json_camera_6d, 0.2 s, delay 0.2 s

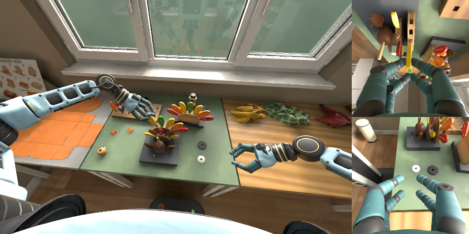R 255 179 498, -72 36 59, 11 -79 61, 23, tips 19 -20 131, 19 20 131, -19 20 131, -19 -20 131. L -123 -12 568, 67 51 54, 9 -77 63, 3, tips 19 7 130, 19 -13 130, -19 -5 131, -19 6 131. Base. Camera 634, 0 -63 -78
{"right": {"position": [0.255, 0.179, 0.498], "rotation": [-0.684, -0.500, -0.531, 0.106, -0.789, 0.606], "gripper": 0.023, "thumb": [0.019, -0.020, 0.131], "index": [0.019, 0.020, 0.131], "middle": [-0.019, 0.020, 0.131], "ring": [-0.019, -0.020, 0.131]}, "left": {"position": [-0.123, -0.012, 0.568], "rotation": [-0.738, 0.376, 0.560, 0.086, -0.771, 0.631], "gripper": 0.003, "thumb": [0.019, 0.007, 0.130], "index": [0.019, -0.013, 0.130], "middle": [-0.019, -0.005, 0.131], "ring": [-0.019, 0.006, 0.131]}, "base": [0.000, 0.000, 0.000]}

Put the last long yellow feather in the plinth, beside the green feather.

{"right": {"position": [0.255, 0.179, 0.498], "rotation": [-0.684, -0.500, -0.531, 0.106, -0.789, 0.605], "gripper": 0.023, "thumb": [0.019, -0.020, 0.131], "index": [0.019, 0.021, 0.131], "middle": [-0.019, 0.019, 0.131], "ring": [-0.019, -0.019, 0.131]}, "left": {"position": [-0.115, -0.002, 0.584], "rotation": [-0.742, 0.380, 0.552, 0.098, -0.753, 0.650], "gripper": 0.000, "thumb": [0.019, -0.005, 0.124], "index": [0.019, 0.008, 0.120], "middle": [-0.019, 0.017, 0.117], "ring": [-0.019, -0.016, 0.117]}, "base": [0.000, 0.000, 0.000]}
